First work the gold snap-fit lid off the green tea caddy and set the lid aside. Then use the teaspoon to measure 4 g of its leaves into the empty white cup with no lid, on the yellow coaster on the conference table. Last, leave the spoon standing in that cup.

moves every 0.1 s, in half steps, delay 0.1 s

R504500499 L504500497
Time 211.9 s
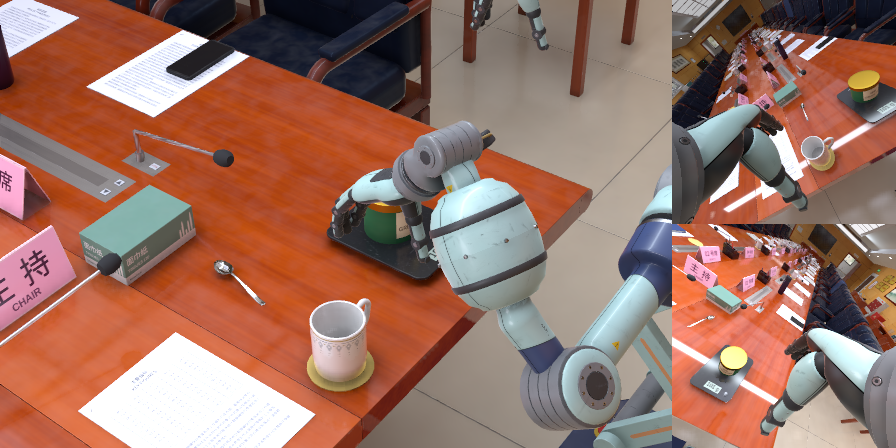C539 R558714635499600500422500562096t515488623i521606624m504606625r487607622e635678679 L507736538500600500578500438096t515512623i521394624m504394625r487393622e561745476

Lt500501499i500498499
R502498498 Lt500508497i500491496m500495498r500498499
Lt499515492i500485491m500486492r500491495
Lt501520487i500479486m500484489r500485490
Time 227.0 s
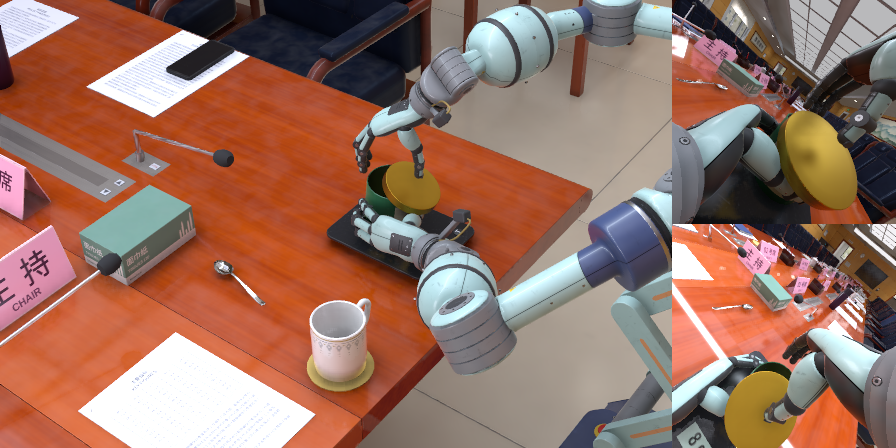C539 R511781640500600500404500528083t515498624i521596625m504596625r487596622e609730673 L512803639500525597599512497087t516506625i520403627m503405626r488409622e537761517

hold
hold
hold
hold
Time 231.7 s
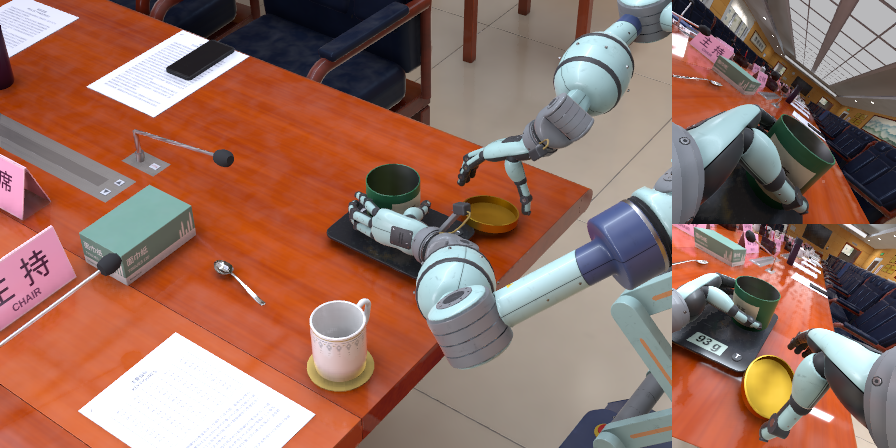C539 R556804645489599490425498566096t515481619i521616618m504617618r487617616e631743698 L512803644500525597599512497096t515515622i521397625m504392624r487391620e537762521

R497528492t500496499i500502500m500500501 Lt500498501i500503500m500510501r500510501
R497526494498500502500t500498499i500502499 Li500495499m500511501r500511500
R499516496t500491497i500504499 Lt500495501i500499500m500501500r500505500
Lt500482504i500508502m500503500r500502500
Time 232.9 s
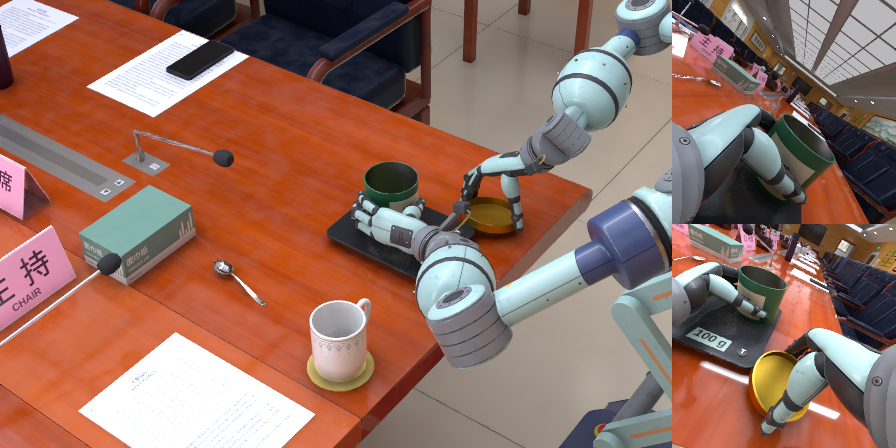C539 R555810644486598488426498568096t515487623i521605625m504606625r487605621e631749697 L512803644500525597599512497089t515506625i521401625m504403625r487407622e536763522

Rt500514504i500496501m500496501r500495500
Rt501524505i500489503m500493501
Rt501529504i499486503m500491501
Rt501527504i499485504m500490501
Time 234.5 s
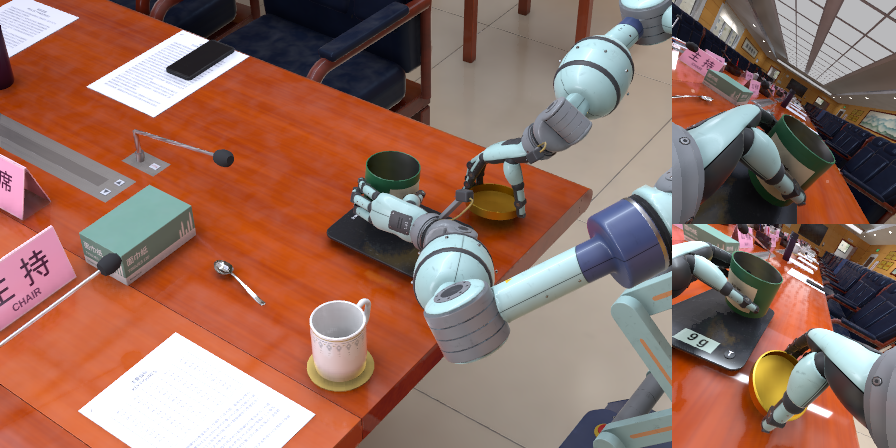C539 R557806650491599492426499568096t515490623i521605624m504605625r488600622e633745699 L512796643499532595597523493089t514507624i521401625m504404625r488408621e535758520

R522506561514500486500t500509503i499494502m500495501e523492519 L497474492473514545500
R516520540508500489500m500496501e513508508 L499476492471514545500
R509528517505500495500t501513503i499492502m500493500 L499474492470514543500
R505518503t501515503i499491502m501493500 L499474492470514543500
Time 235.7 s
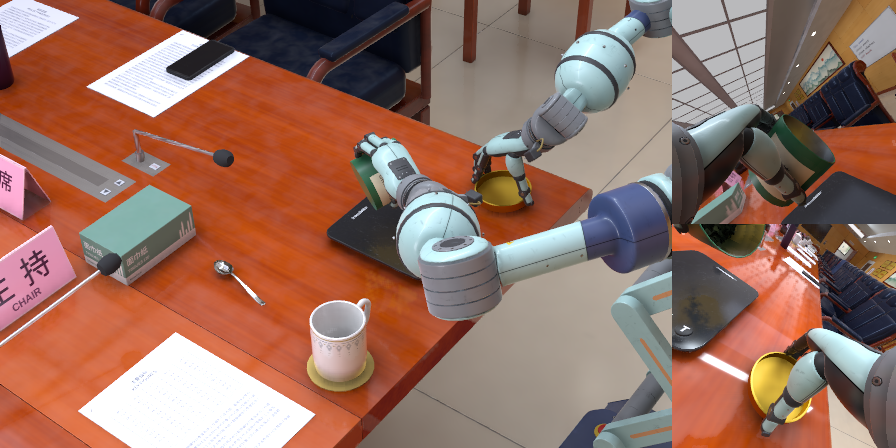C539 R562810662499600500426499568096t514488623i521603625m504603626r488599622e637744703 L509783638469572562532569436089t515507625i521401625m504404625r487408622e532734515

Rt501520504i499491502 Lt501469503r500503500
Rt500518504r500497500
Rt500514503i499492502m500493501r500498500 L502498500502498498500
Rt499512503i499494502m500494501 L501502496510496486500
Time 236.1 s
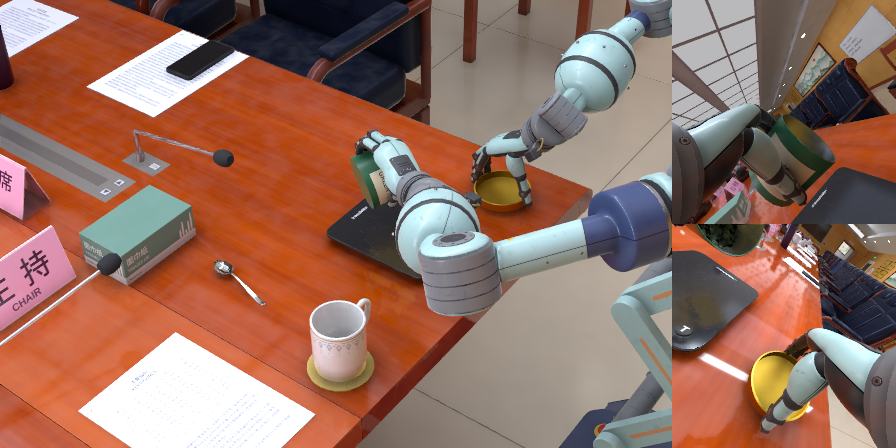C539 R562810662499600500426499568096t515489623i521603625m504604625r487598622e637743703 L508783638466572560528569433089t515507625i521401625m504404625r487408622e532732514

Rr500498500 L501508492518492473500
Rm501494501 L500512490523488464500
Rt499516504i499492502m501493501 L502514490528486459500
Rt499519504i499492502r501497501 L502514490530486457500
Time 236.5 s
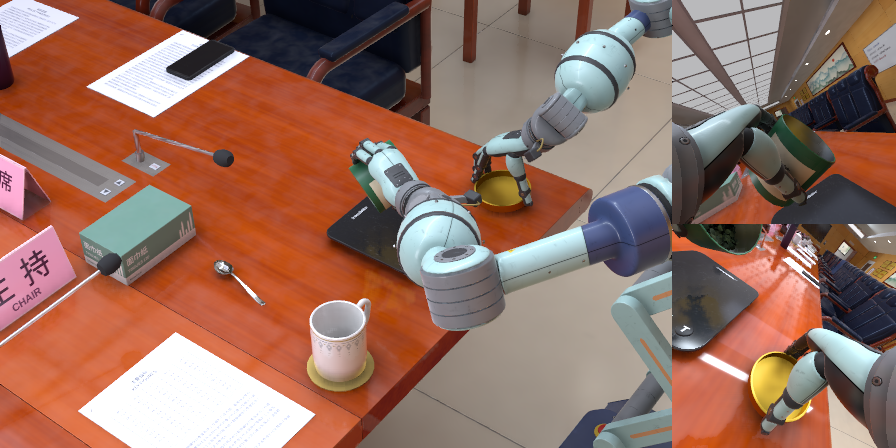C539 R562810662499600500426499568096t515488623i521603625m504603625r487598621e637743703 L508785637477570568547569445089t515507625i521401625m504404625r487408622e533737513

Rt500520504i499491502 L500514488529486455500
Rt500517504i499493502 L500516488529486455500
Rt499515504r500498500 L502516488532486457500e500530512
Rt498513503i499493502m501494500r500499500 L502516490532486457500
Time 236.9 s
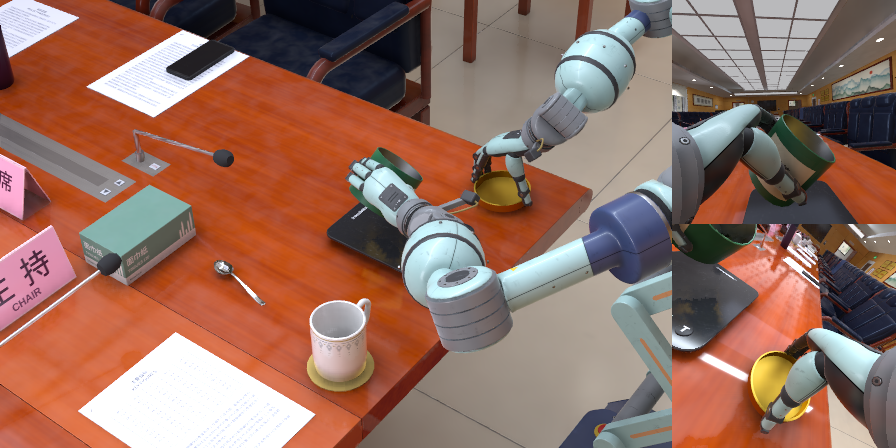C539 R562810662499600500426499568096t516489624i521604625m504604625r488598622e637743703 L509788635492558581575558467089t515507625i521401625m504404625r487408622e535744510

Rt498518504i499491503m501492501r500498500 L503516491529486455500
Rt499521504i499491502r500497500 L502518490529486455500
Rt500522504i499490502 L502518490530486457500
Rt500521504i499492502m501493500 L505522491528486459500
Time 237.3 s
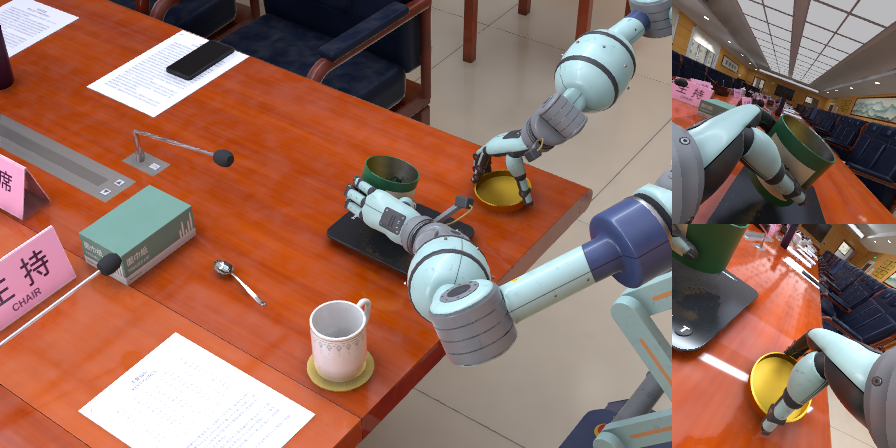C539 R562810662499600500426499568096t514489623i521603625m504603626r487598622e637744703 L509791634499542591592537484089t515507625i521401625m504404625r487408622e536750510

Rt501523504i499492502m501493500r501497501 L505526491525488464500
Rt501529505i499489503m501491500r501496501 L503538495515492477500
Rt501533504i499487503m501490500 L502546498507496491500
Rt501534504i499486503 L502536498
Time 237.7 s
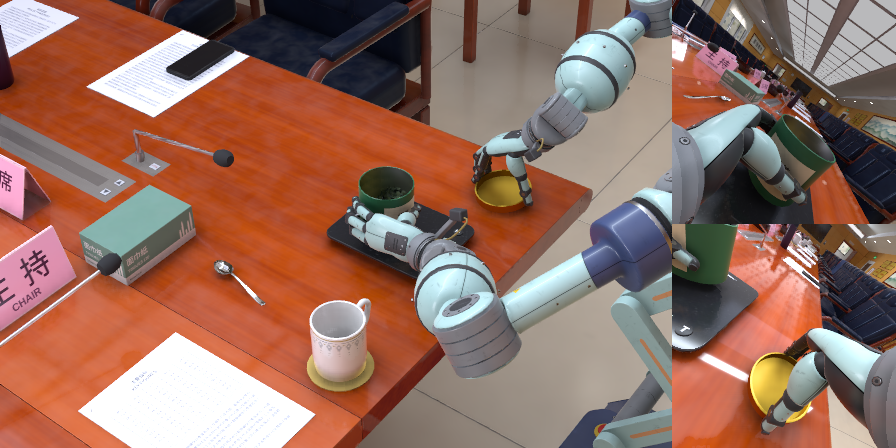C539 R562810662499600500426499568096t514489623i521602625m504602626r488597622e637744703 L509797633499526597599514497089t515507625i521401625m504404625r487408622e538756511

Rt500531504i499486503r500497500 L502522498
Rt499528504i499486503
Rt499522504i499489503m501491501 L504500497
Rt498518503i499491502m501492500
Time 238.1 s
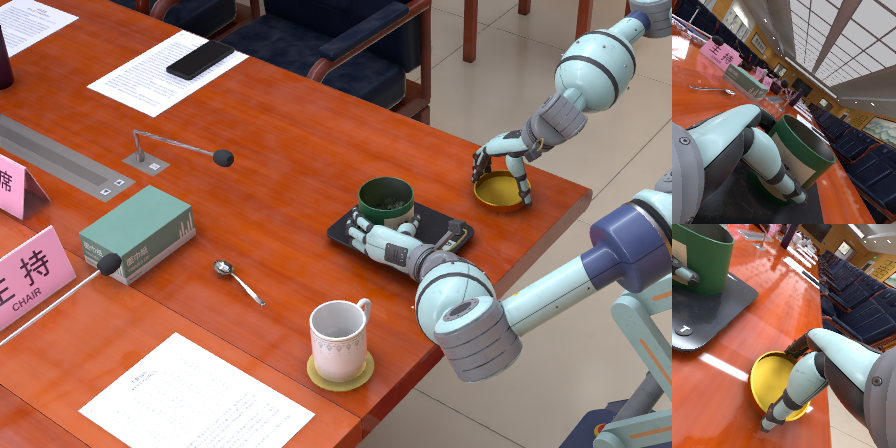C539 R562810662499600500426499568096t515490624i521603625m504603625r487598622e637744703 L509803633499525597599513498089t516507625i521401625m504404625r487408622e538759512

Rt499517504i499492502m501493501
Ri499493502r500497501
Rt500521504i499493502
Rt500524505i499492502
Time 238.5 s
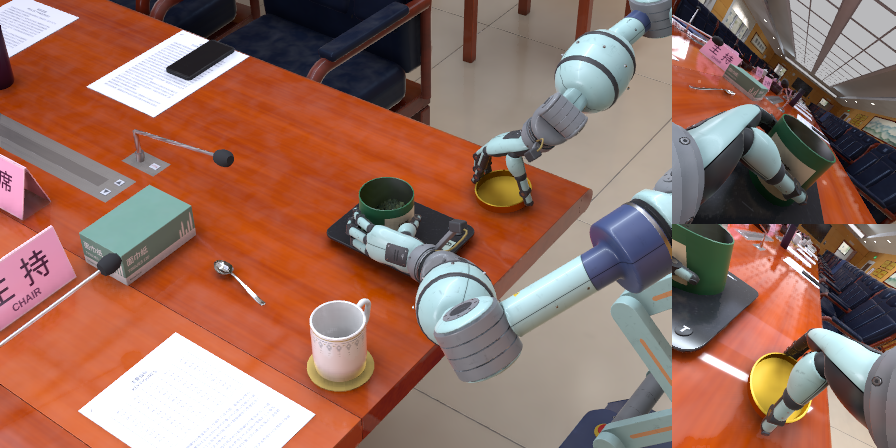C539 R562810662499600500426499568096t515488623i521602625m504602626r487597622e637744703 L509803633499525597599513498089t516507625i521401625m504404625r487408622e538759512

Rt500524504m501492500r501498500
Ri499490502
Rt499521504i499490503
Rt499518503i499491502
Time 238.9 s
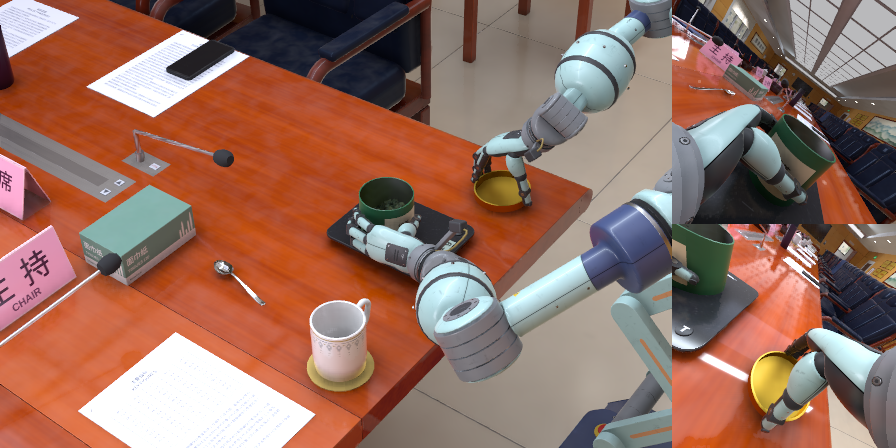C539 R562810662499600500426499568096t515490624i521603625m504604625r488598622e637744703 L509803633499525597599513498089t516507625i521401625m504404625r487408622e538759512

Rt499514503i499494502m501493501
Rt499511503i499496502m501494501r500498500 Lt499469503r500504500
Rt499508502i499497501m501496501
R502502498t499510502
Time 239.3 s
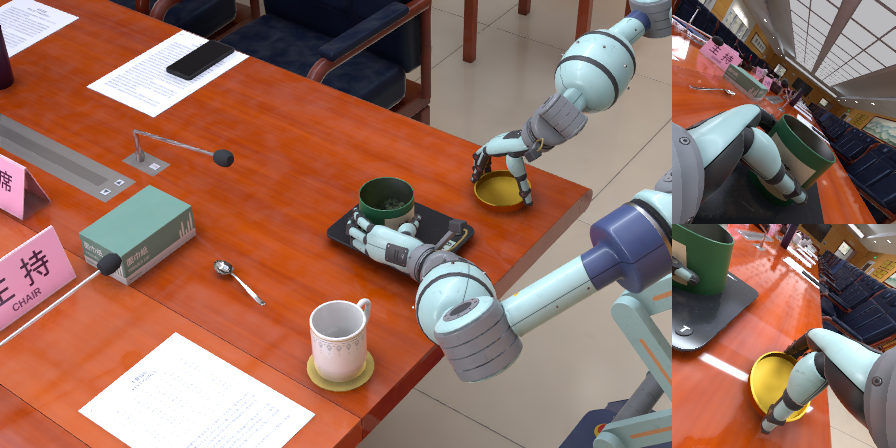C539 R562810662499600500426499568096t515489623i521603625m504603625r488598622e637744703 L509803633499525597599513498089t516507625i521401625m504404625r487408622e538759512

R502508498t500517504i499493502m501494501r500497501
R502510498t500524504i499490502m501491500r500496501
R502508498t500531504i499485503m501489500r500495501
R502498500t500532504m501489500r501496500
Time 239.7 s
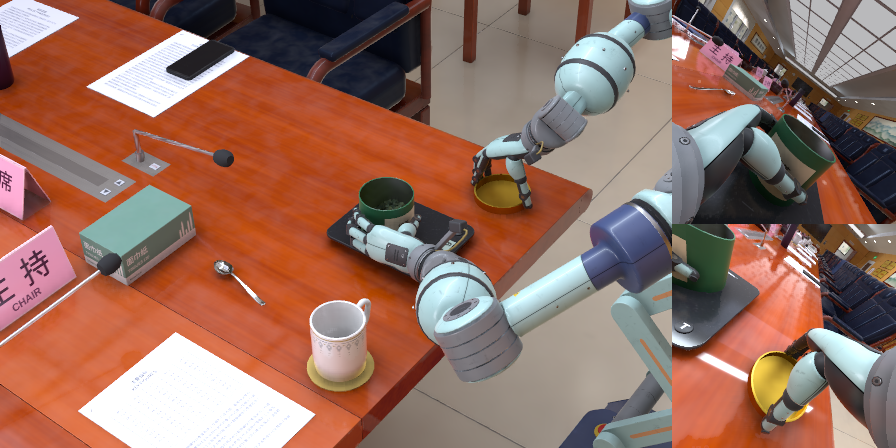C539 R562812662499600500426499568096t515489624i521603625m504603625r487598622e637744703 L509803633499525597599513498089t516507625i521401625m504404625r487408622e538759512

Rt500528504i499487503m501490501r501497500
R502498498
Rr500496501
hold
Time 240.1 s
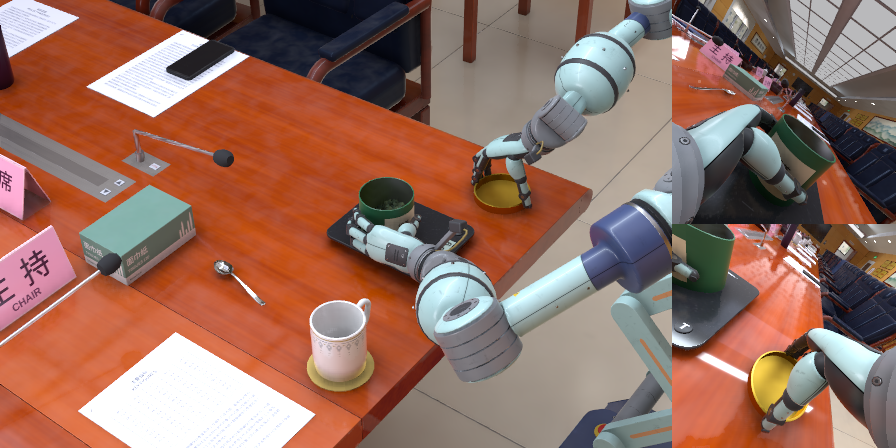C539 R562812662499600500426499568096t515490624i521603625m504603625r488598622e637744703 L509803633499525597599513498089t516507625i521401625m504404625r487408622e538759512

hold
Rt499526504i499487503r501497500 Lt498470503i500519502r501504500
Rt499512503i500494502m500495501r500498500 Lt499486502i500509501m500504500r500502500
Rt500499500i500501500m500501500r500501500 Lt500501500i500499500m500500501r499500500
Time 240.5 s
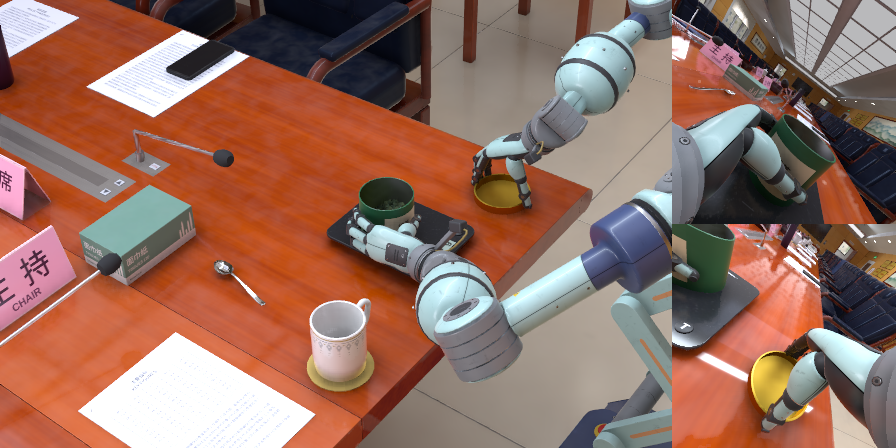C539 R562812662499600500426499568096t515490624i521603625m504603625r487598622e637744703 L509803633499525597599513498089t516507625i521401625m504404625r487408622e538759512

Lm500499500r500499500
Rm500501500r500501500 Li500499500m500499500
Rt500501500i500501500m500501500r500501500 Lt500499500m500499499r500498500
Rt500499500i500502499m500502500r500502500 Lt500501500i500499500m500498500r500498500
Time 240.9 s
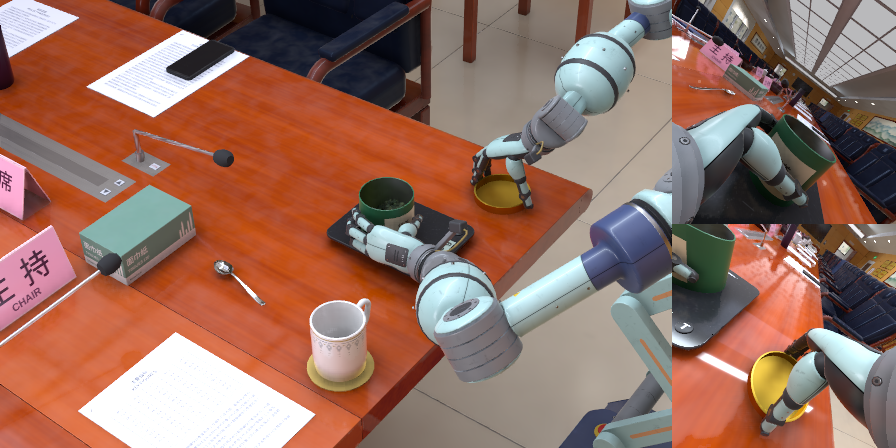C539 R562812662499600500426499568096t515488623i521605625m504605625r487599622e637744703 L509803633499525597599513498093t516509624i521399625m504402626r487407622e538759512

Rt500496498i500505498m500505498r500506500 Lt500505498i500497500m500494500r500494500
Rt500492495i500508495m500508496r500512496 Lt499510495i500490497m500489498r500491500
Rt500491495i500509495m500510495r500513495 Lt499511494i500489495m500487496r500483496
Rt500494496i500506496m500506496r500510495 Lt499511494i500489494m500487494r500484495
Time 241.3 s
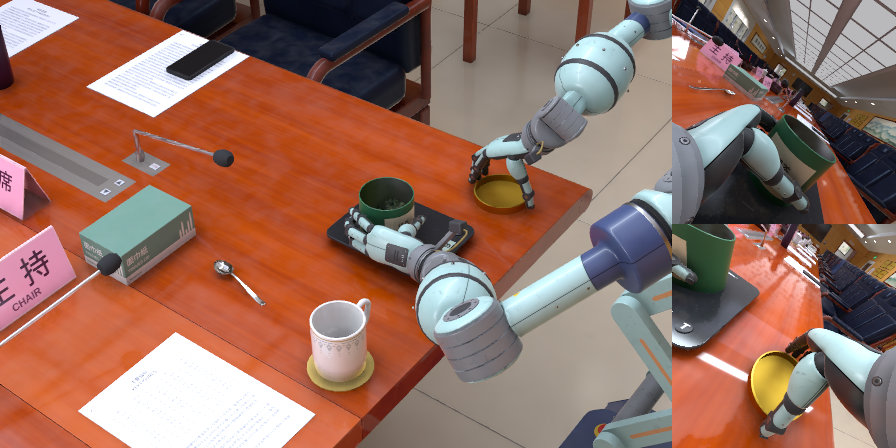C539 R562812662499600500426499568096t515484621i521609623m504610624r487605622e637744703 L509803633499525597599513498096t516514622i521395624m504396625r487401622e538759512

Lt500508495i500489493m500490494r501487494
Lt500504497i500491494r500491495
Lt500501499i500493495r500495497
Li501496496
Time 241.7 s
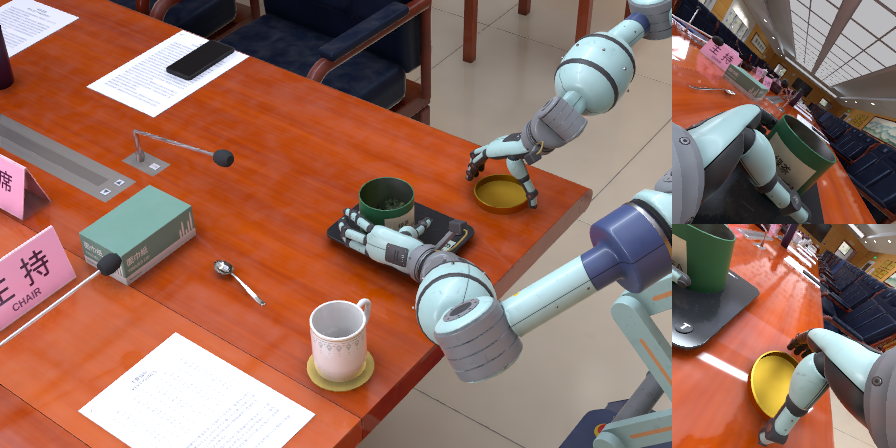C539 R562812662499600500426499568096t515479617i521615619m504616620r487615617e637744703 L509803633499525597599513498096t516525616i520385620m504382618r487383615e538759512

Lt500499500
hold
Li500499499
R502480500 L501492484t500503499i500498499m500498499r500498499
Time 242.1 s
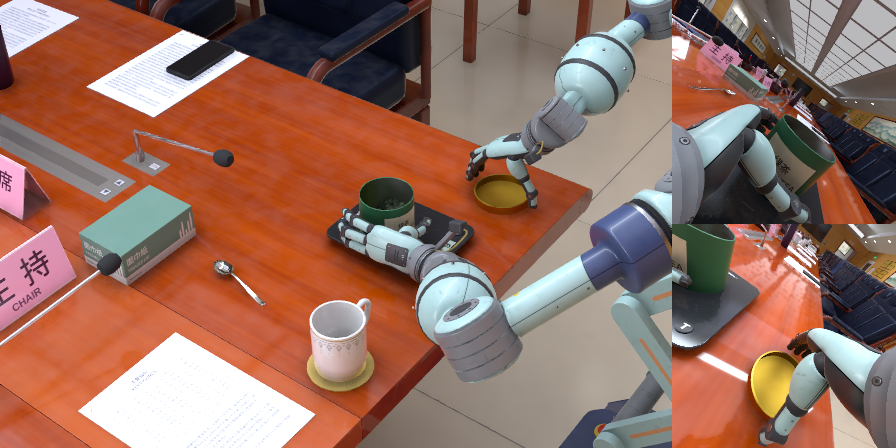C539 R562812662499600500426499568096t515479617i521615619m504616620r487615617e637744703 L509803633499525597599513498096t516524616i521382617m504382618r487382614e538759512

R502448500 L502484459i500498499
R506420499500498500500 L502470445r500498499
R512404500500494498500 L504454445
R525400506500486498500 L502434451
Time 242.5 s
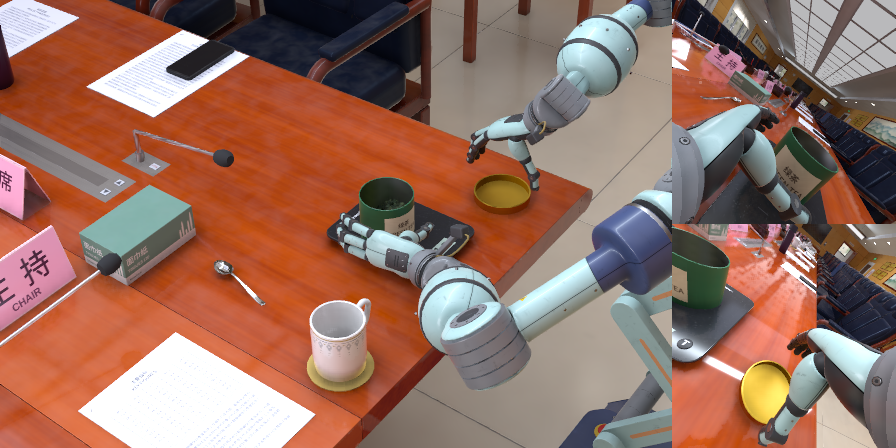C539 R562799662499600500425499567096t515479617i521615619m504616620r487615617e638739704 L509799624499525597599513498096t515527615i521380616m504380617r487380613e540756505

R536404513500478500500 L502418461
R545406517500474500500 L503418469
R549408517500472498500 L502428473
R547416515500474498500 L501452482
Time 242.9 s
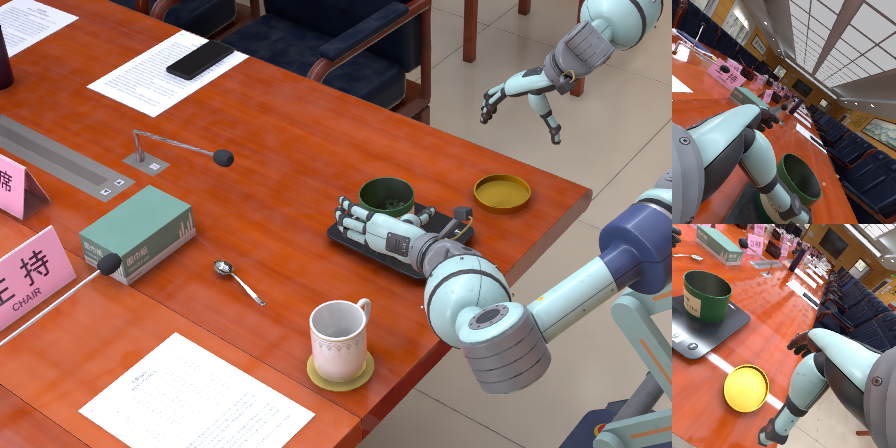C539 R570778665500600500415499553096t515479617i521615619m504616620r487615617e648726710 L509782616499525597599513498096t515527615i521380616m504380617r487379613e544746494

R540426512498478498500
R526450508498484498500
R510480502 L500500500
hold
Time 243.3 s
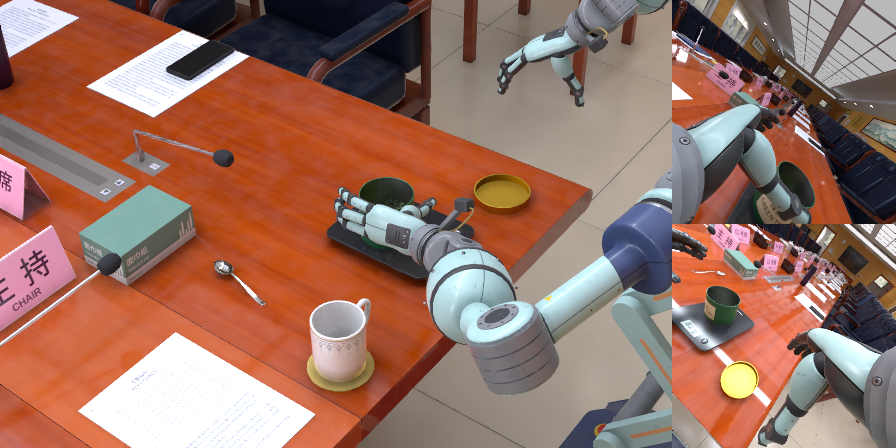C539 R577765668500600499408500540096t515479617i521615619m504616620r487615617e662718714 L509778615499525597599513498096t515527615i521380616m504380617r487379613e546742491

hold
R502498498
Lt499499500i499501500m500502500
Lt500496503i498505503m500522503r500511503
Lt501492505i496509506m501556491r500547502
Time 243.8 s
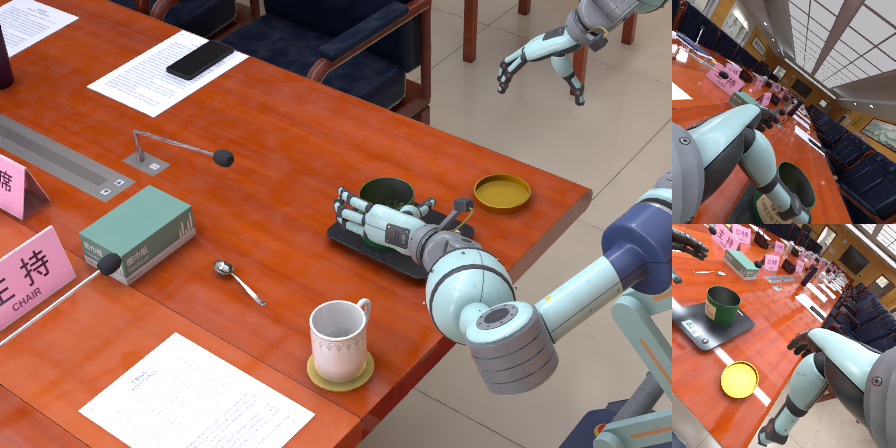C539 R577765667500600499408501540096t515479617i521615619m504616620r487615617e662718714 L509778615499525597599513498096t515527615i521380616m504380617r487379613e546742491

Lt499488507i495512507m502568469r502574476
Lt502489505i496510505m502550460r502565457
Lt502493504i498507503m502522469r503534453
Lt500497501
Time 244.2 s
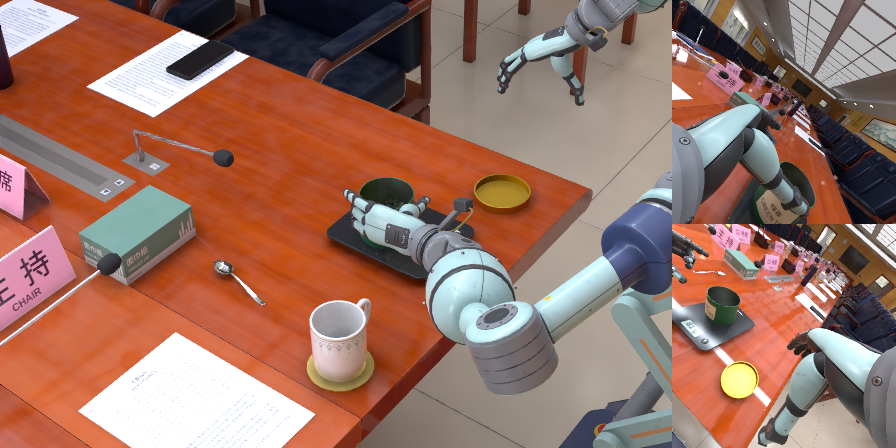C539 R577765667500600499408501540096t515479617i521615619m504616620r487615617e662718714 L509778615499525597599513498079t515515622i516392623m505450591r488452594e546742491

Lm500502493
Lt499498500r500500497
L486494488498504498500t499495502i499503501m500501497
L461490474495510493500t500492502i500507502
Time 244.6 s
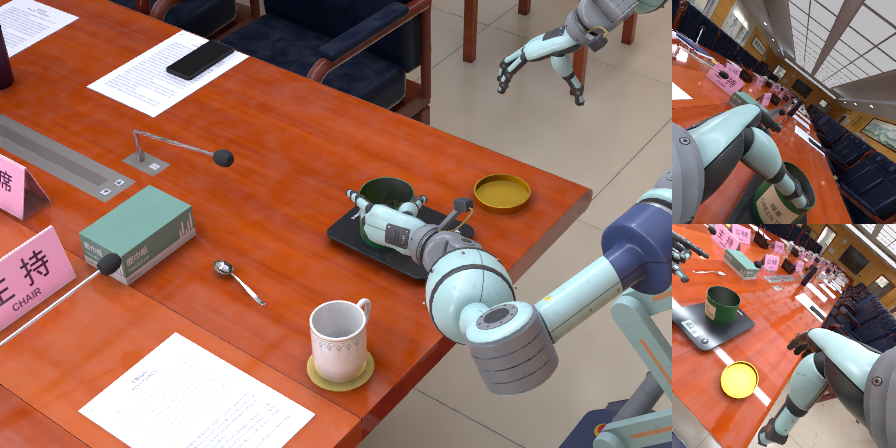C539 R577765667500600499408501540096t515479617i521615619m504616620r487615617e662718714 L509778615499525597599513498072t515513623i516395624m506456575r490460567e546742491

L439484461492516489500t500490501i500510501
L422478452490520487500t500489501i500511501
L430480454490518489500t500491500i500510497
L452488467493512493500i500510492
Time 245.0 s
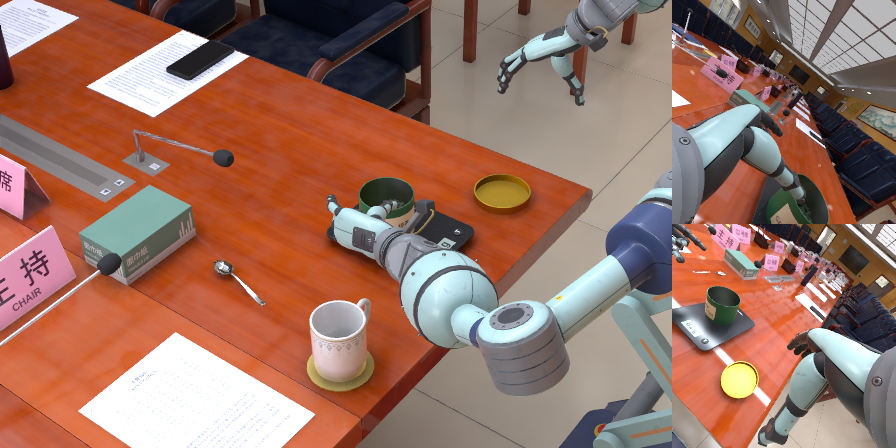C539 R577765667500600499408501540096t515479617i521615619m504616620r487615617e662718714 L497775608512530595599505486056t515502625i515405626m506456574r490460567e549738486

L467496473493508493500t500499498i500510487
L470496474495506495500t500496495i501509485
L470494476495506497500t500492488i501509489
L466496475495508495500t500489483i501509495
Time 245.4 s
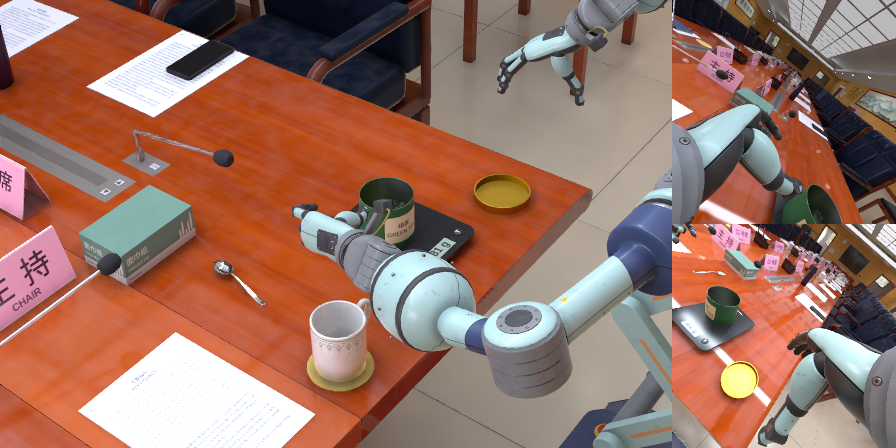C539 R577765667500600499408501540096t515479617i521615619m504616620r487615617e662718714 L488773602520534592598499479042t516496624i516420613m506456574r490460567e550738485

L444488466488510490500t500491486i501510499
L424488457477510485500t501491492i501505500
L423492459468500487500t501491498i500505500
L432502468460490488500t501491500i500501500
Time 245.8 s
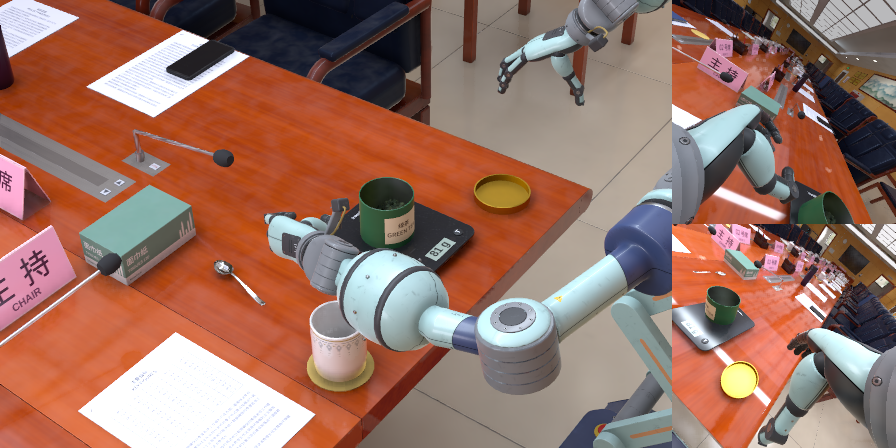C539 R577765667500600499408501540096t515479617i521615619m504616620r487615617e662718714 L476772595530541586595489472024t516483607i517431608m506456574r490460567e547739489

L451508481454482491500t500498499i501504498m500500499r500500499
L469512495454476493500t500503500i500501500m500501500e464494556
L485514504455472497500t500501499i500501500m500500501e466498556
L491518509456470501500t501497500m500500501
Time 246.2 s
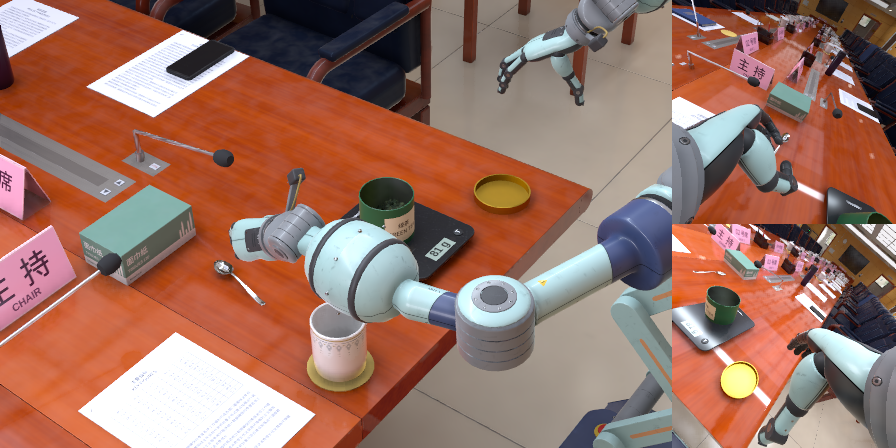C539 R577765667500600499408501540096t515479617i521615619m504616620r487615617e662718714 L463774590525565572596475489017t517477606i518434607m506457574r490460566e541737497

L496520513458468503500
L501520518460470502500t500497500
L503520520458470503500t500495498i501506498m500500498r500500499
L503522520458470503500t500499500i500501500m500500499r501500500
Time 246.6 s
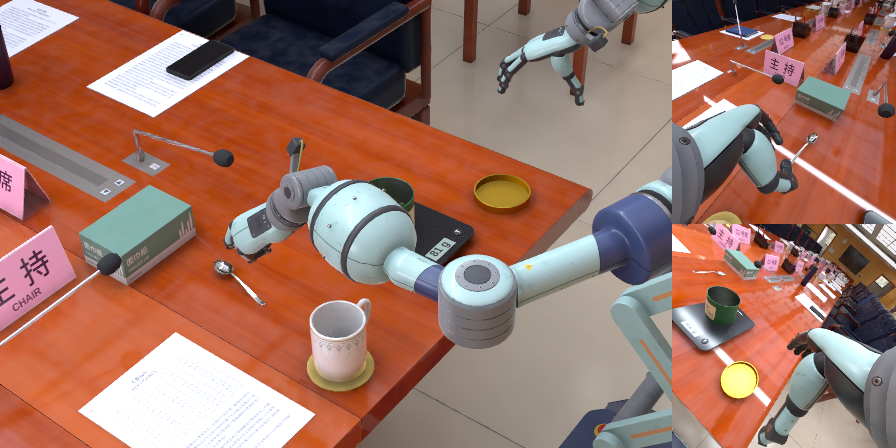C539 R577765667500600499408501540096t515479617i521615619m504616620r487615617e662718714 L460779592510585552595477520014t517475606i517433607m506457575r490460566e536735506

L501524520458470503500t500498500i500502500
L501526520458470503500t500501501i499497501m500500501r500500501
L501530522458470501500
L501534520460472500500
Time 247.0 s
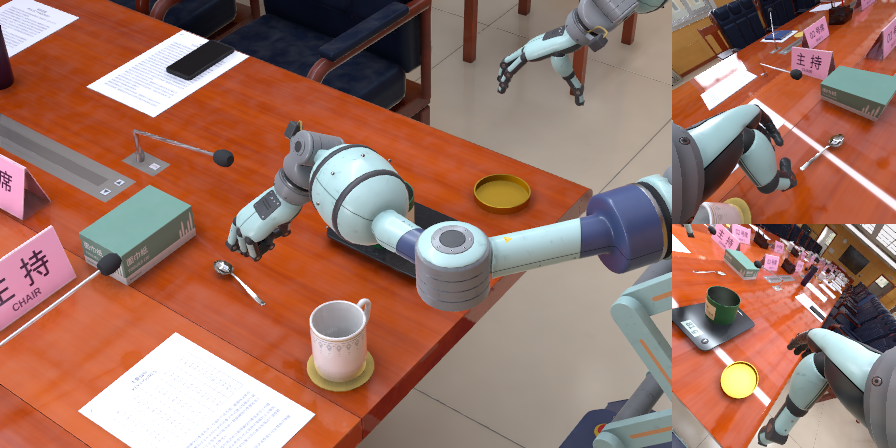C539 R577765667500600499408501540096t515479617i521615619m504616620r487615617e662718714 L459785594498597524587490548011t517472606i518435607m506457574r490460566e530734523

L497550517468478501500
L492566511476484502500
L488570504488492500500e505536586
L490562500e506530564
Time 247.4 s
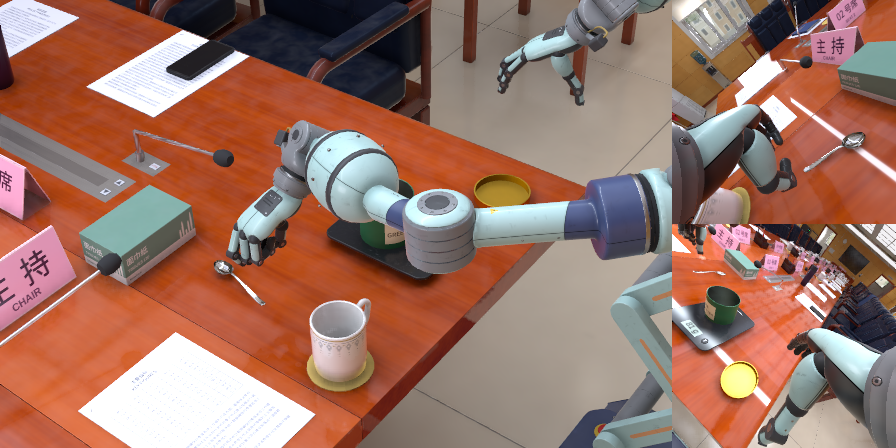C539 R577765668500600499408501540096t515479617i521615619m504616620r487615617e662718714 L456795597495600499577504564012t517473606i517433607m506457574r490460566e528738543

L495534497500500500500
L504510497
L506498499
hold
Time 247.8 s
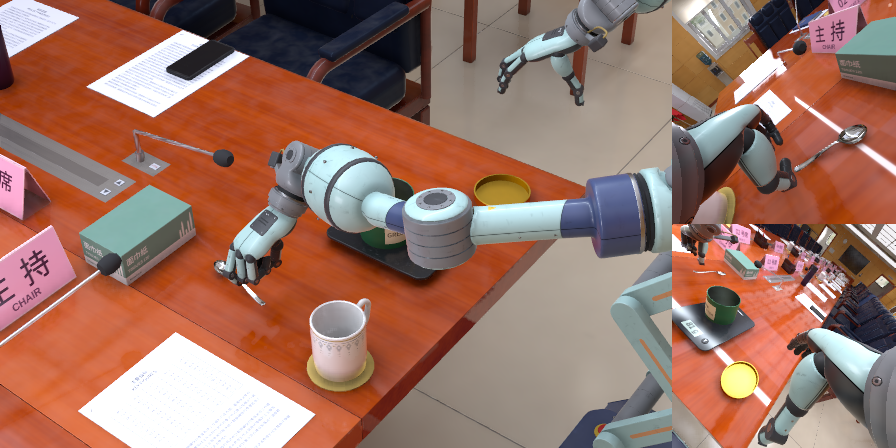C539 R577765667500600499408501540096t515479617i521615619m504616620r487615617e662718714 L454804597496600497576505565012t517473606i517433607m506457574r490460566e528741548

L502502500
L493514509
L485530521
L483538523
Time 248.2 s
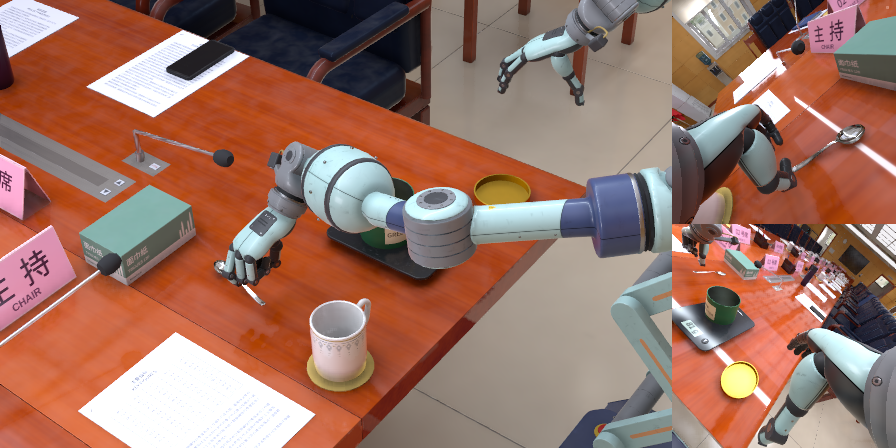C539 R577765667500600499408501540096t515479617i521615619m504616620r487615617e662718714 L453806598496600497576505565012t517473606i517433607m506457574r490460566e529742550

L487538520
L496532511
L506526501
L509512495
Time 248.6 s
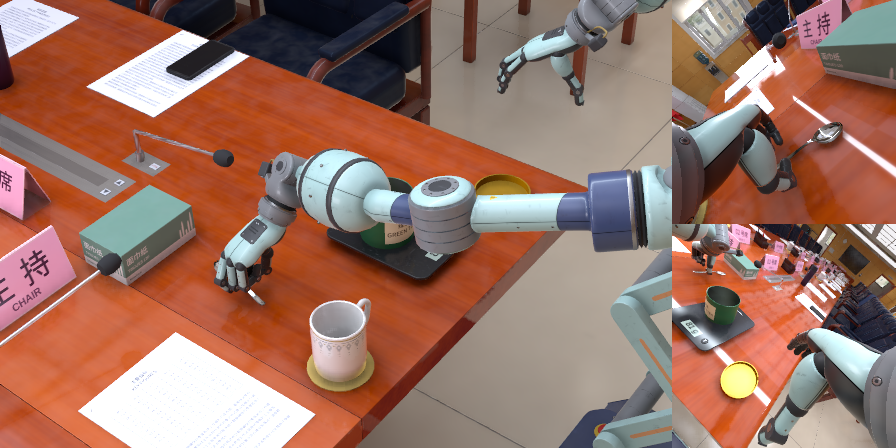C539 R577765668500600499408501540096t515479617i521615619m504616620r487615617e662718714 L449815603496600497576505565012t517473606i517433607m506457574r490460566e532747563

hold
hold
hold
L509498495
L509502495
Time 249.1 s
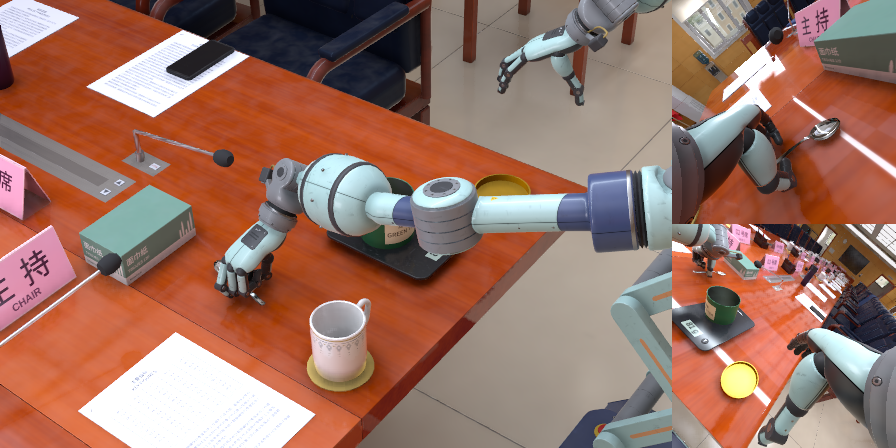C539 R577765667500600499408501540096t515479617i521615619m504616620r487615617e662718714 L449817603496600497576505564012t517473606i517433607m506457574r490460566e532748564

L511504494
L511506494
L511506494500500500500
L511494494
